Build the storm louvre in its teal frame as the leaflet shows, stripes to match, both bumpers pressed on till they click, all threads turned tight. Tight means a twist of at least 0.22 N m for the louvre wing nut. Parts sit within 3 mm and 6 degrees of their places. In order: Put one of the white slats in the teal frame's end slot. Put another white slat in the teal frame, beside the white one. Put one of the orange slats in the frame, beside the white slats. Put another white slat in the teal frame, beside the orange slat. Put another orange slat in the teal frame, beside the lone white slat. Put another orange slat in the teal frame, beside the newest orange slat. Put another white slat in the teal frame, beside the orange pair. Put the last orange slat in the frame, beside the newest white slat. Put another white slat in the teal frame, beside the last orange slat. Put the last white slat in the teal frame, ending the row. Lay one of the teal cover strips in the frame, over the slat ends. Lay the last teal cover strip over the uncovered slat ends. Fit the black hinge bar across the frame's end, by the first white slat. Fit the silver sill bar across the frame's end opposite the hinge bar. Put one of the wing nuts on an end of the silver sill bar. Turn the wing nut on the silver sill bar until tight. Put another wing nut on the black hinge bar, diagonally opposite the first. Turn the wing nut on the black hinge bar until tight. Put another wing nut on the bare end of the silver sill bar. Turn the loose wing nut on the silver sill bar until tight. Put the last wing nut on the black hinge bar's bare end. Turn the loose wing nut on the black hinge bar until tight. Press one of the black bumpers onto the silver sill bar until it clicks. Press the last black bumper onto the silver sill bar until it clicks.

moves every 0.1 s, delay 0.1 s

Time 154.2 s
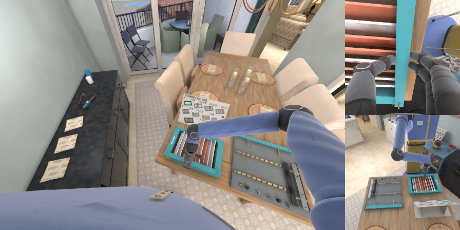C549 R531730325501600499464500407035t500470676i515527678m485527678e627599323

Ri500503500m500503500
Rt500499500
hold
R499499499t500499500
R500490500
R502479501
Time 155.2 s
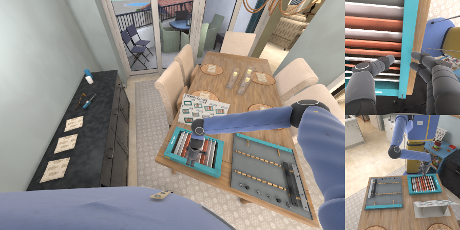C549 R538718327501600499464500407040t500468676i515531678m485530678e634591322

R550499514e541481473
R550501514e539485471
R549501515e537486470
R548502513e533487471
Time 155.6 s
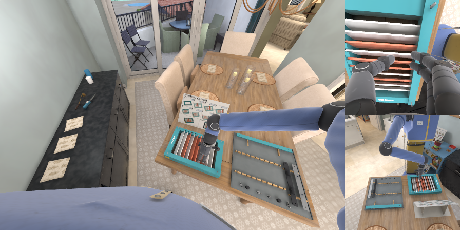C549 R559717334501600499464500407040t500468676i515531678m485530678e649583312

R548502513e531487471
R550502514501501500500e529488470
R550502514e527487471
R549502514e523488474
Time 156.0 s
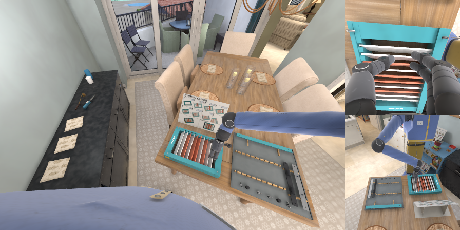C549 R580718340501600499463500407040t500468676i515531678m485530678e661579300

R549502514
R549502515
R549501515
R549501514
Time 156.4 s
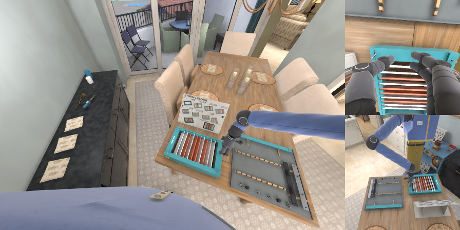C549 R602718346501600499463500407040t500468676i515531678m485530678e670575290

R549501514e513490482
R549501514e510490486
R549502514
R549502513
